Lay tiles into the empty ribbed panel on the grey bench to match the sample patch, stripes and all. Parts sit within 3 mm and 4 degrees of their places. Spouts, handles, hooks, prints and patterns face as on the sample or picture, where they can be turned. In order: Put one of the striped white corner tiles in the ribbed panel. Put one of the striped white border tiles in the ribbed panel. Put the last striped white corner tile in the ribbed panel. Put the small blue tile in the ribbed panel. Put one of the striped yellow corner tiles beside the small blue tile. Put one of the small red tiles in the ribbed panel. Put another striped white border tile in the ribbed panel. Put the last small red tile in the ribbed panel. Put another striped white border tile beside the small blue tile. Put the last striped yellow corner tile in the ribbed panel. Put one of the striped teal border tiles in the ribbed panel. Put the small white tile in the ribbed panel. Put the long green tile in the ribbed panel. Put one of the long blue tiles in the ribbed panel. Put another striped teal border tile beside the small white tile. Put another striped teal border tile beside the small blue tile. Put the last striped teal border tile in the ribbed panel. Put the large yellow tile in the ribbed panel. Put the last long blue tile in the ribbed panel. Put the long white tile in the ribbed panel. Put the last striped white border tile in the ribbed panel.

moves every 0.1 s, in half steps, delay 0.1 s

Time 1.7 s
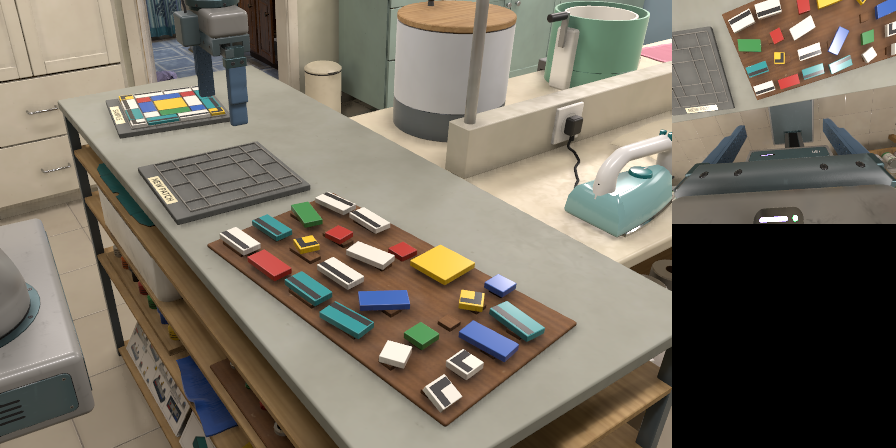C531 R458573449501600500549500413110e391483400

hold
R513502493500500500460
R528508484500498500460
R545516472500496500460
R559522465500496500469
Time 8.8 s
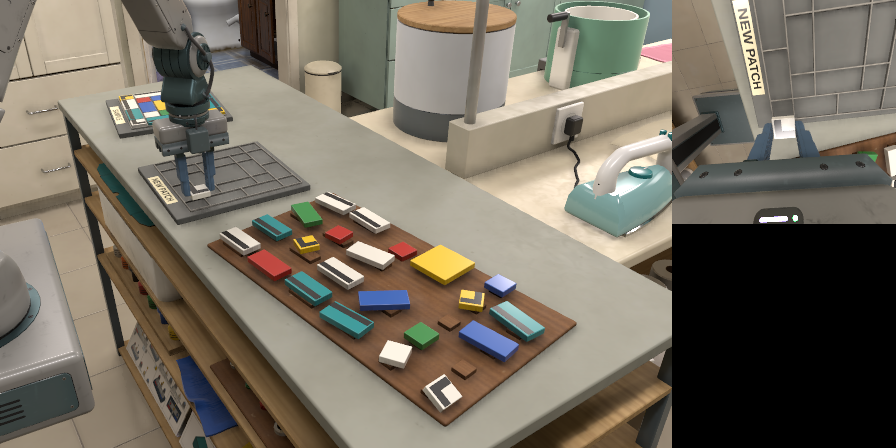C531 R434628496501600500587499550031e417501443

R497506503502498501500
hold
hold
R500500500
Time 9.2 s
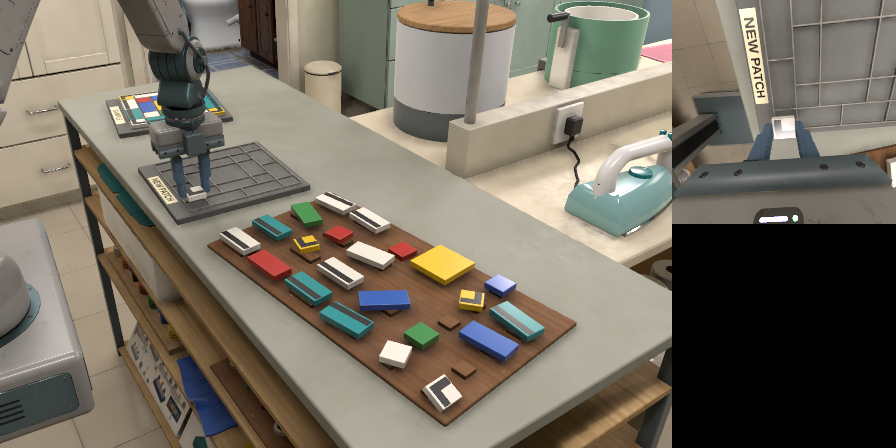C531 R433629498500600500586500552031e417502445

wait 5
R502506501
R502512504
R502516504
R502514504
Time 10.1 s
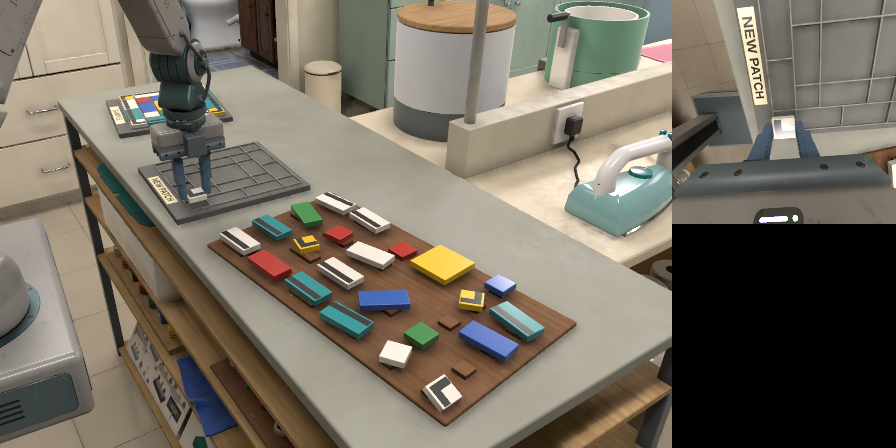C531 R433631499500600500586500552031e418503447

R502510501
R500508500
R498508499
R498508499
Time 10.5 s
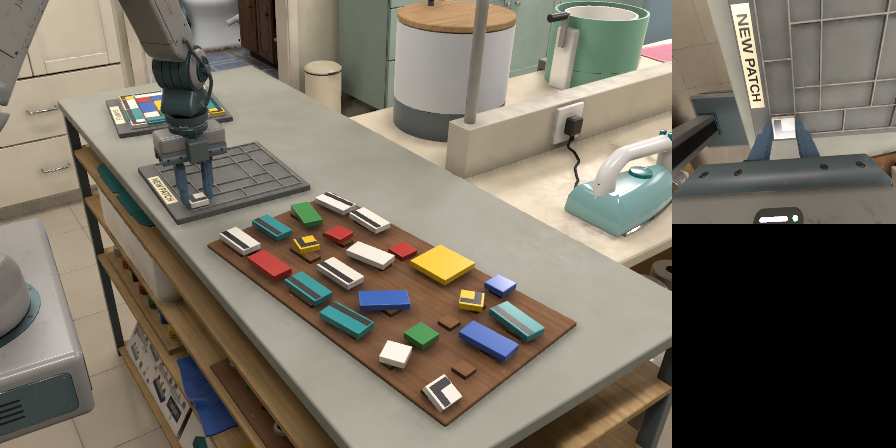C531 R433633499500600500586500552031e418504448

hold
hold
R500500500
hold
R500500500498500499512
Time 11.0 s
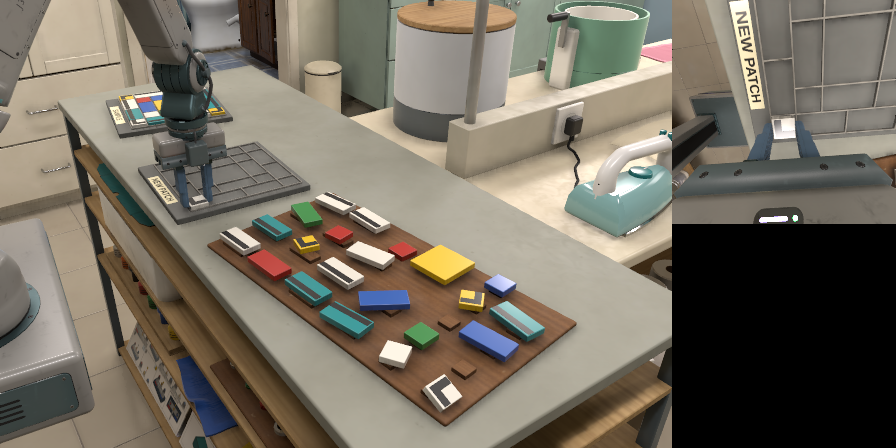C531 R433634499500600500586500552031e419505449

hold
R500498500
R501488498
R503476497
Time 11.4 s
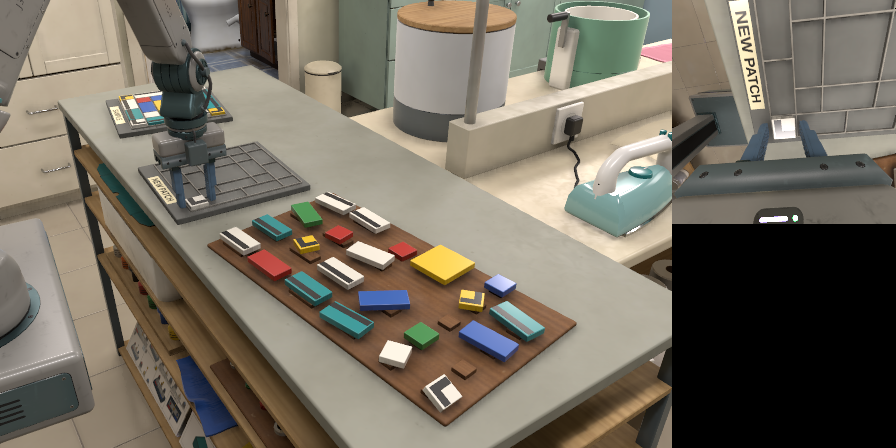C531 R433633499501600500586500552043e418504448

R510470488500498500500
R520470472500494500500
R534476451500492500500
R547484435500490500500
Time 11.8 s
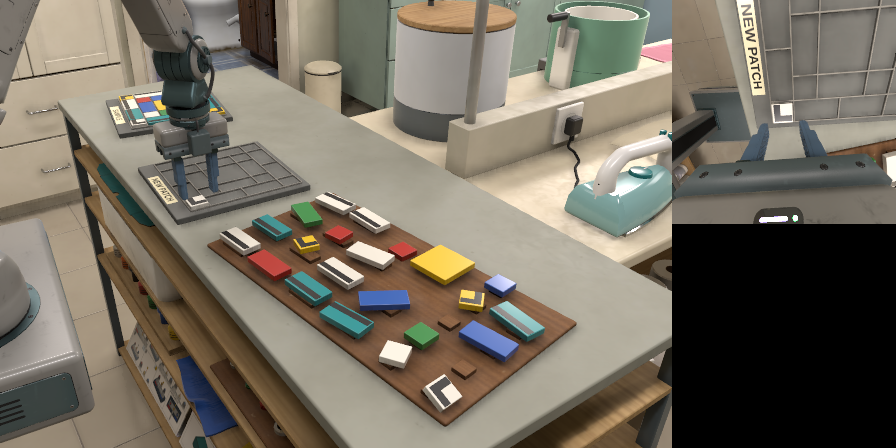C531 R436628494501600500584499554043e418501444

R554492423500486500500
R559496417499486502500
R555502421499488502500
R548506434500488500500
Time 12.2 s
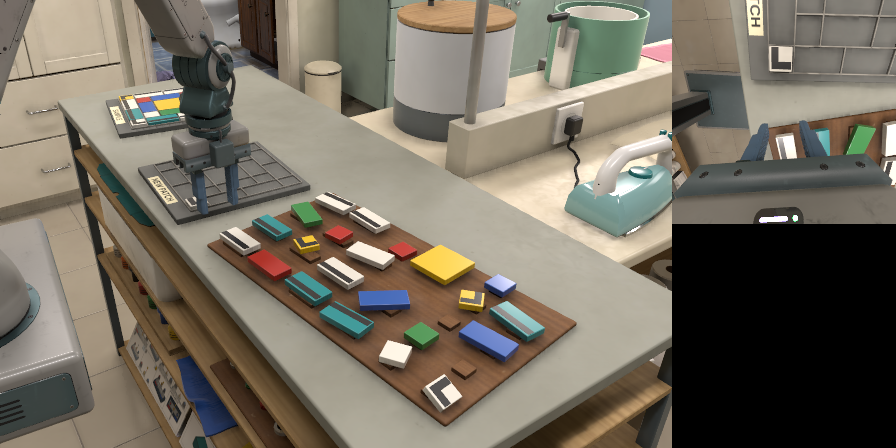C531 R448626477500600499579500561043e422497433

R537508448500490500500
R527506463500494500500
R518504478
R510502488498498499500
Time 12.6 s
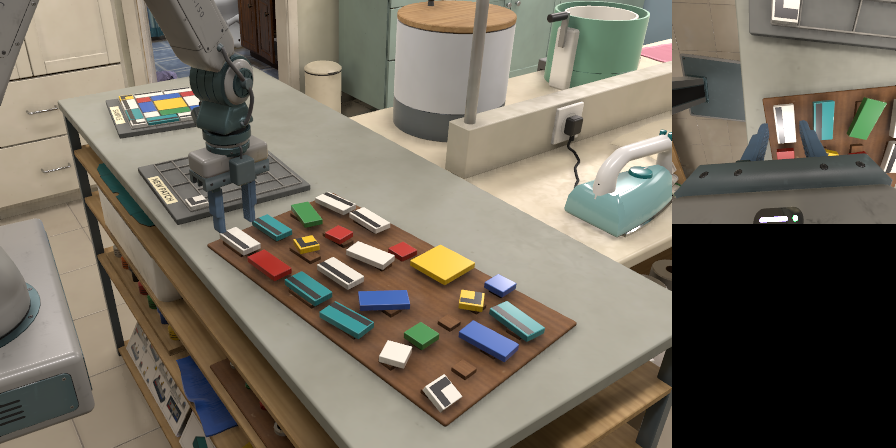C531 R456628467500600500575500566043e427497426

hold
hold
R500498500
hold
hold
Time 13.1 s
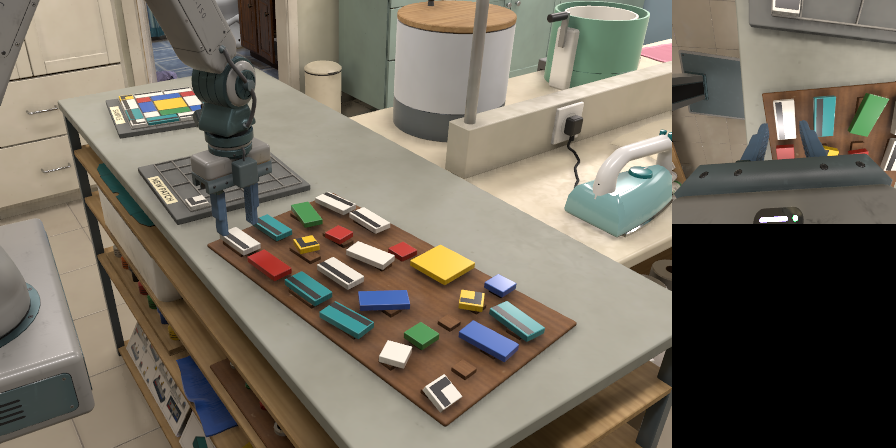C531 R456628466501600499574500567043e427497426

hold
R502512501502500501500
R502524501
R502528501
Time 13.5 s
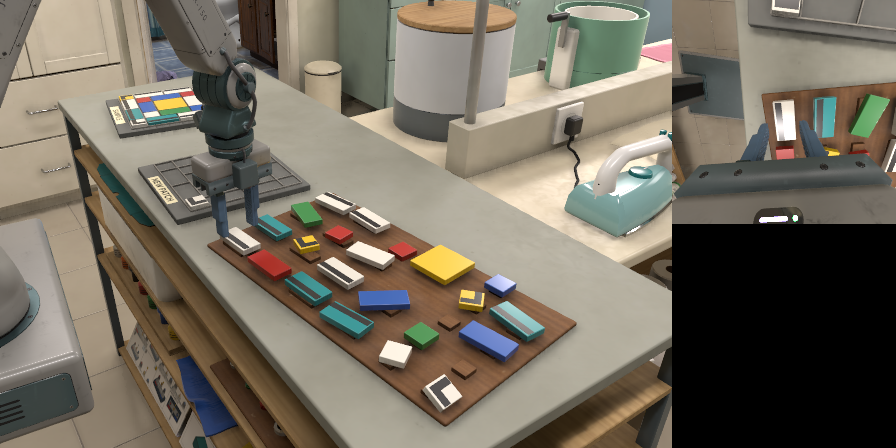C531 R456629466500600500574500567043e428497426

R500522503
R499514502
R500506500
hold
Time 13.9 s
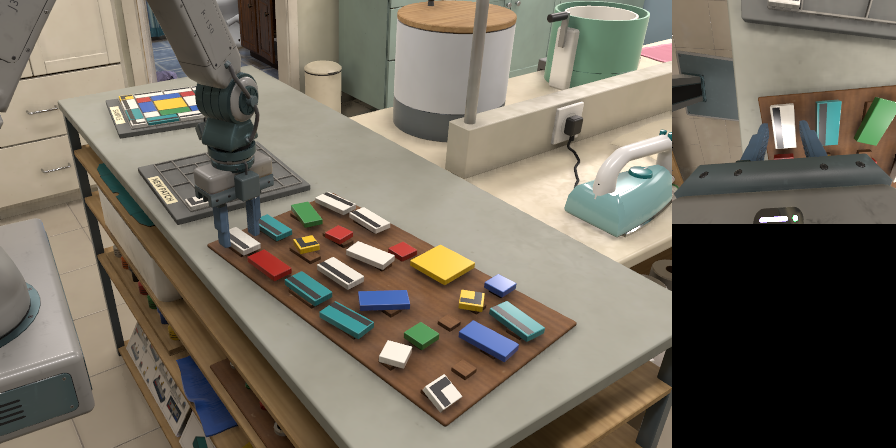C531 R456634467500600500574500567043e431500429

R500502500
R500502500500500500460
R500500500500500500460
R500498500500500500465
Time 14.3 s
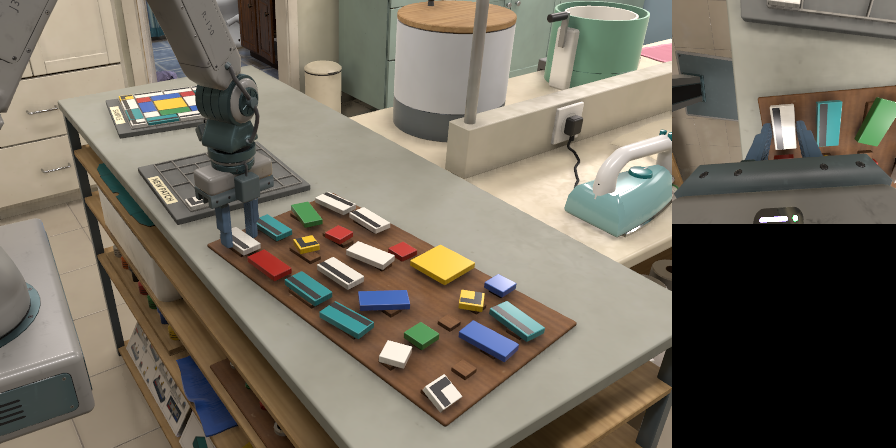C531 R456634467500600500574500567032e431500429

hold
R500492500
R501480498
R495472506
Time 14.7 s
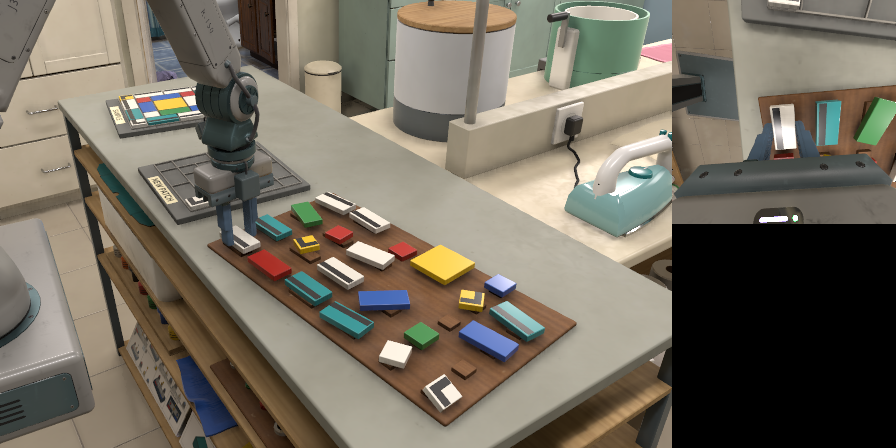C531 R457633467500600500574500567031e430500428

R487468520500502500500
R476472537500504500500
R465478554500504500500
R453484568500506500500
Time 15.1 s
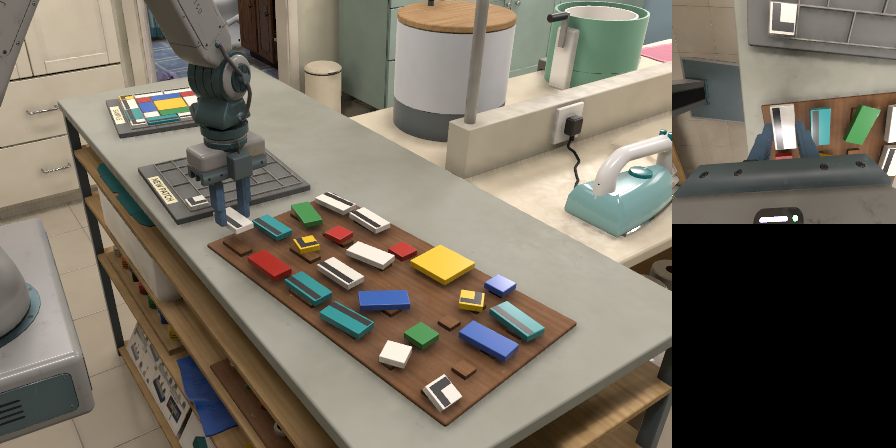C531 R453626472500600500576500565031e426497427

R446488580500508500500
R444494583500508500500
R442496585502508501500
R442498585502508501500
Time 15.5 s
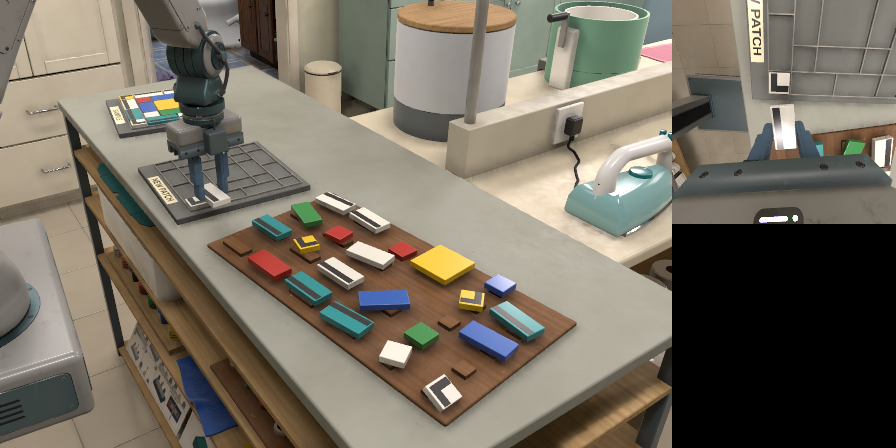C531 R441624490500600500579500561031e421498435

R442502585500508500500
R442504585500506500500
R444508583501506498500e471526556
R447512578503508500500e472528554
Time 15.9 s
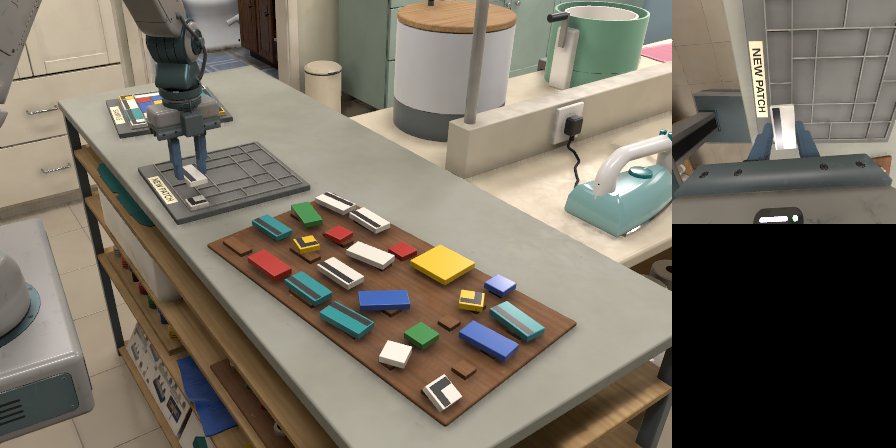C531 R429625508500600500582500557031e417502447

R451514571502506501500
R462514557500506500500
R472516544
R480516528
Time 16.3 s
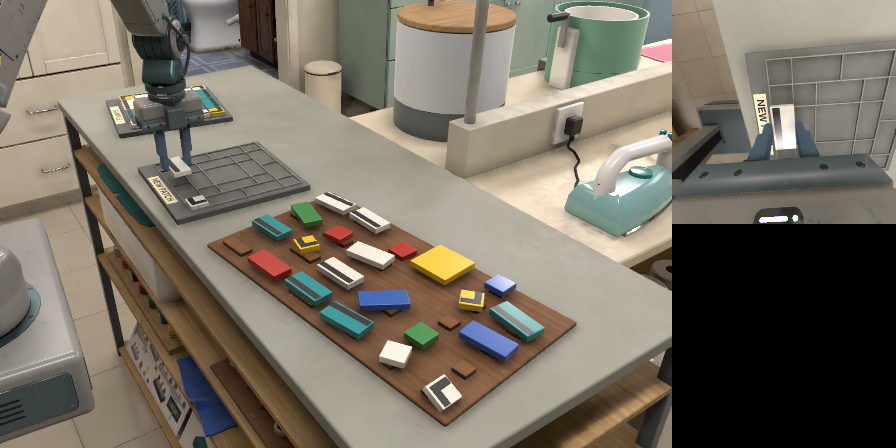C531 R419628523500600500585500553031e411509457

R490514515500502500500
R495508506
hold
R500500500
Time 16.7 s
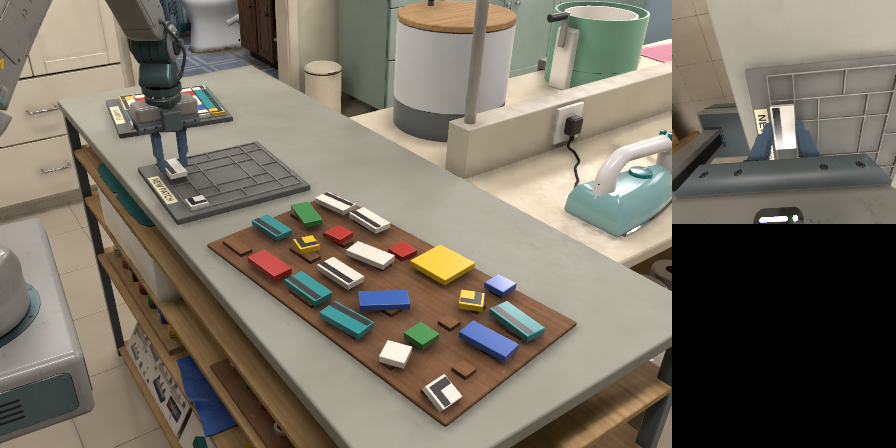C531 R417631526501600500586499552031e410512462

hold
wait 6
R500506500
R500512500502500501500
R500512500
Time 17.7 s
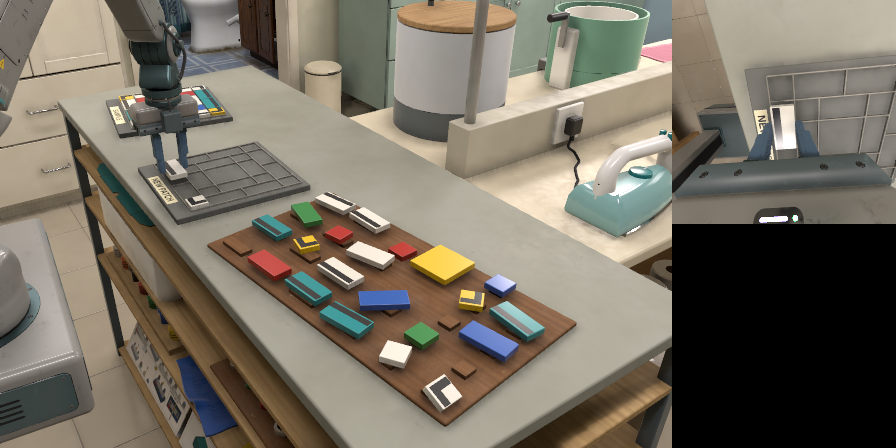C531 R417632526500600500586500552031e411513462

R500510500
R500508500
R500508500
hold
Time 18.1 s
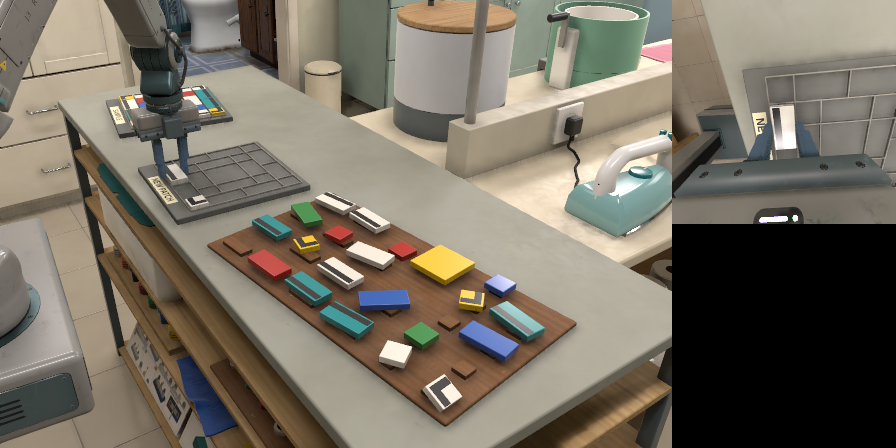C531 R417634526500600501586500552031e411513463

hold
R500500500
hold
R500500500500500500512
hold
R500498500
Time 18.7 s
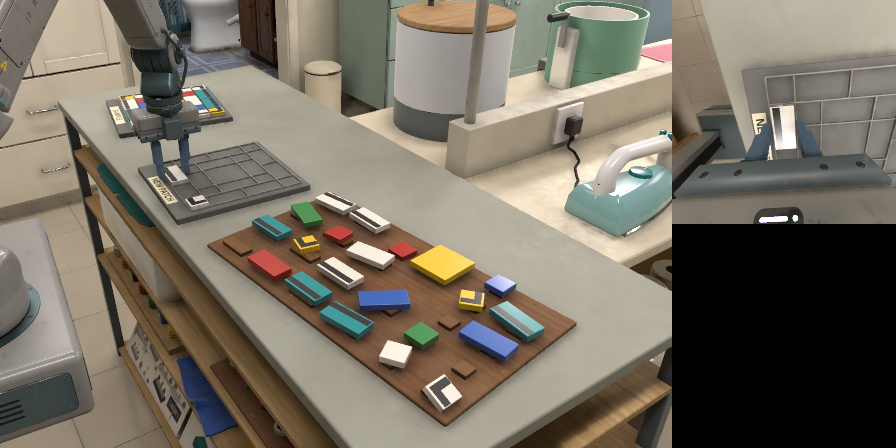C531 R417634526500600501586500552043e411514463

R500488500
R503476497
R513470484
R525470469502498501500
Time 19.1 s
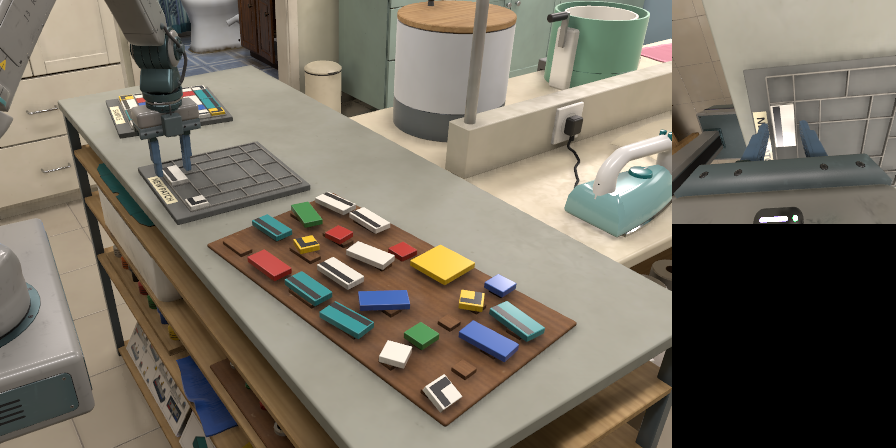C531 R417632526500600501586500552043e411512462

R541474446505498504500
R555480429506498505500
R567486413505498504500
R574490405503496505500
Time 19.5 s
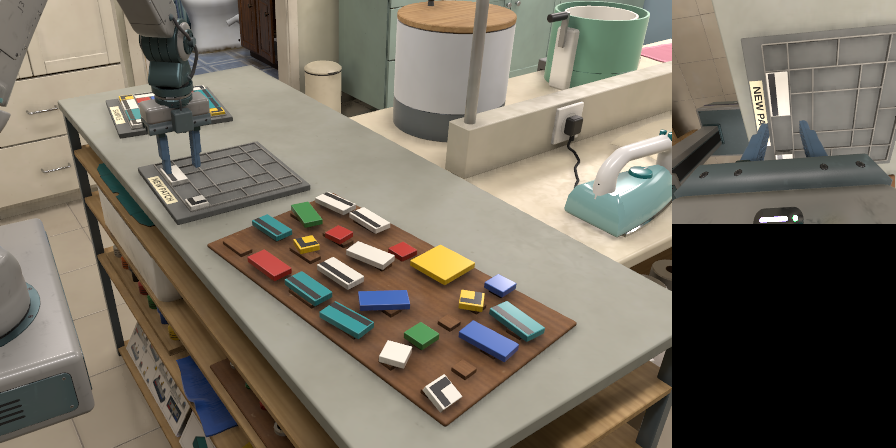C531 R425626515498600504585500553043e416505452

R576492402505496507500
R578496403508496506500
R576498402506498505500
R576500402505498507500
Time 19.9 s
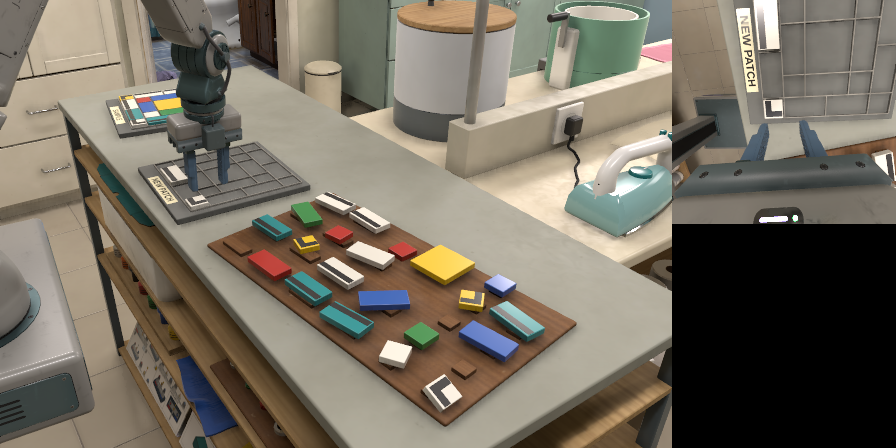C531 R442625494494599508583501555043e425500435

R576500405505496507500
R578500403506496505500
R576500402506498505500
R576500402506498505500
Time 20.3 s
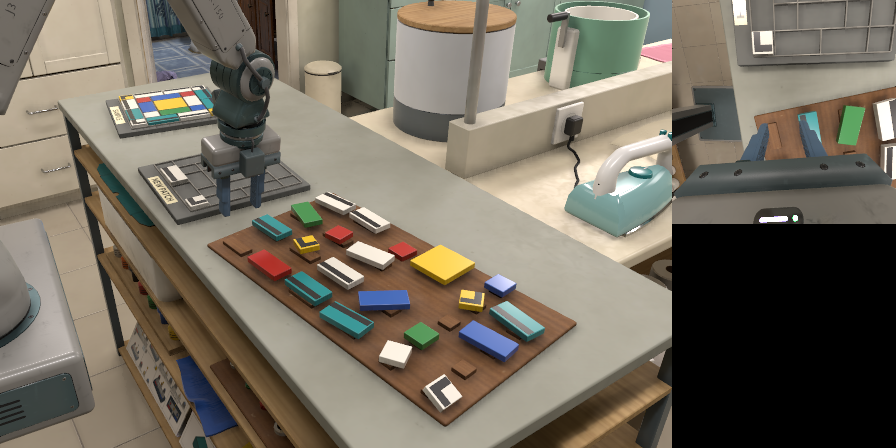C531 R460625470489599513582502557043e436499415

R576500405506496505500e529508436
R578500403506496505500
R576500402506498505500
R576500402506498505500
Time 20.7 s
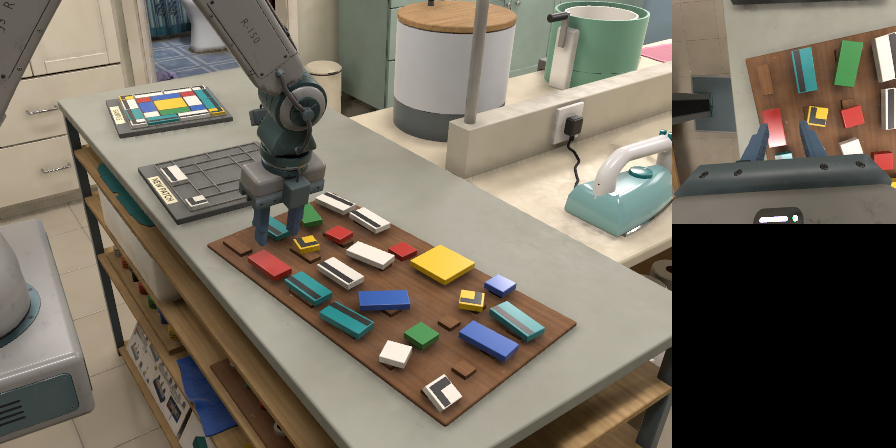C531 R475625452485597517581502559043e441500404

R578500403505496504500
R576500405505496504500
R575500404506496505500
R576500402506498505500
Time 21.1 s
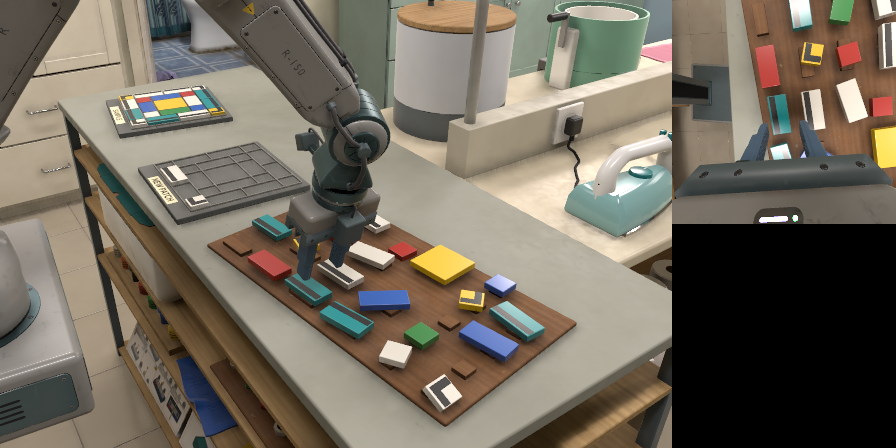C531 R491625430481596521579502561043e447505390

R578504403506498505500
R578506403506498505500
R578508403506496505500
R576510405506496502500
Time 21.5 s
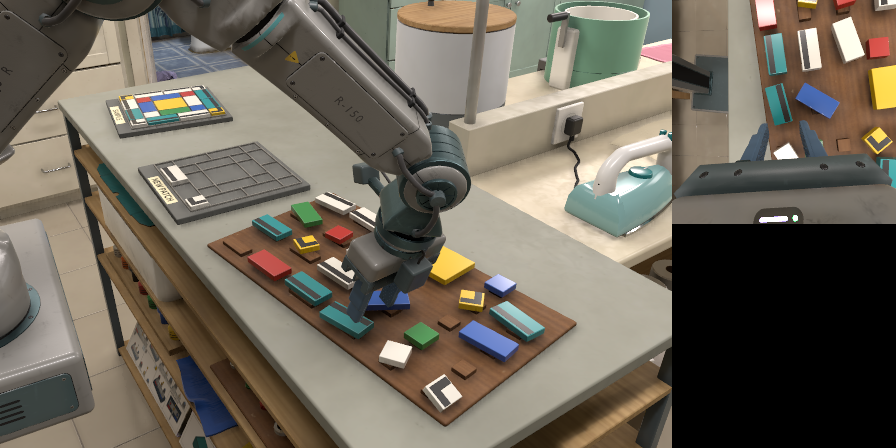C531 R510625406476594525578502563043e457518375

R569512414506498502500
R557512425505498504500
R544510443503498503500
R533508459
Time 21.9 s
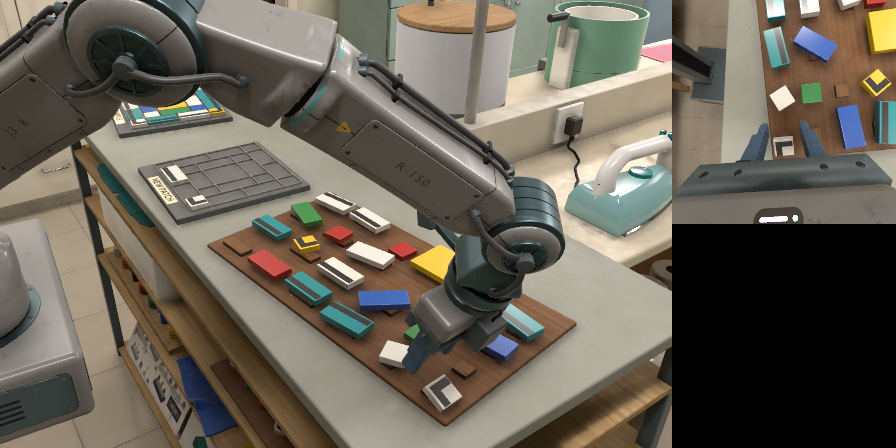C531 R523627389473592529576502565043e463529368

R520504475502500501500
R513502487
hold
hold
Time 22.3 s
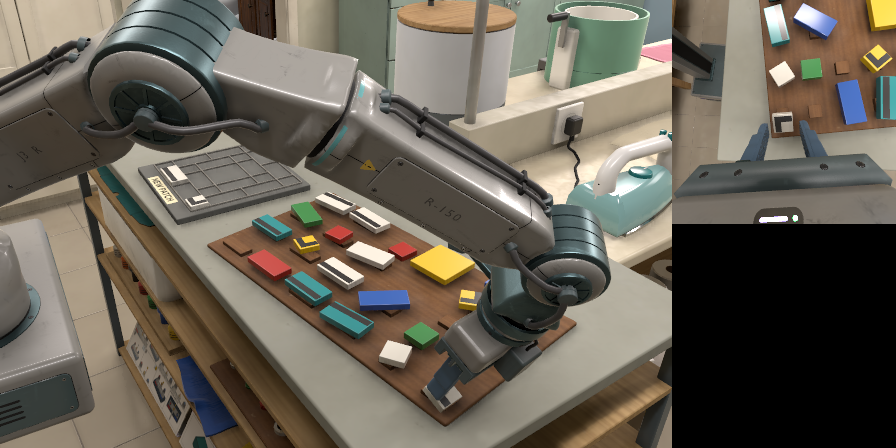C531 R528629383472591530576502565043e466535366

hold
hold
R496506502
R493512505
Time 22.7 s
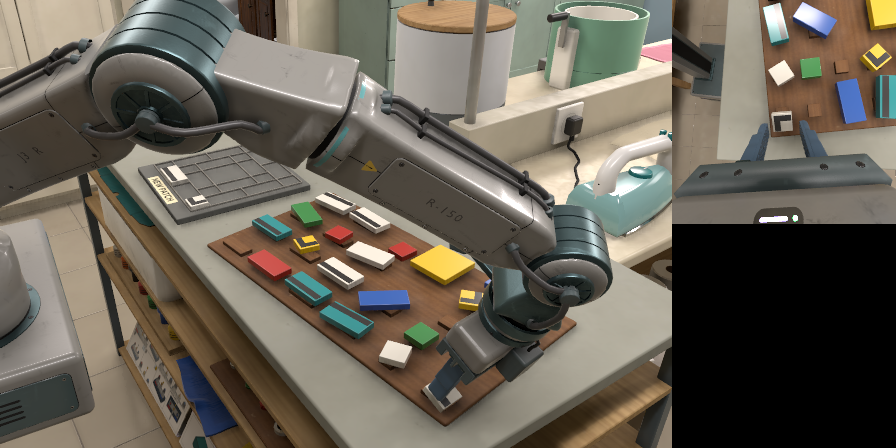C531 R528629383472591530576502565043e466535366

R491516505501500498500
R491516505
R495514503
R497512503
